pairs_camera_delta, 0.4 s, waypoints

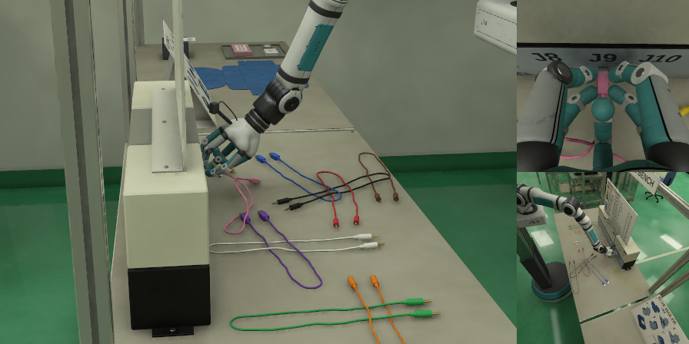R -119 -6 1872, -71 69 14, 48 32 82, 24, tips 0 -25 147, 23 -8 147, 10 10 145, 13 -17 93, -12 -6 144. Base. Camera 716, 0 -94 -35

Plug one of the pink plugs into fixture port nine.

position x=-5 y=+0 z=-1 rotation rx=-0.7 ry=+0.0 rz=+0.0 grip=-15 index index_x=+0 index_y=+0 index_z=+0 middle middle_x=-10 middle_y=-9 middle_z=-8 ring ring_x=+0 ring_y=+0 ring_z=+0 little little_x=+12 little_y=+6 little_z=-8 | base forward=+0 left=+0 turn_left=+0.0
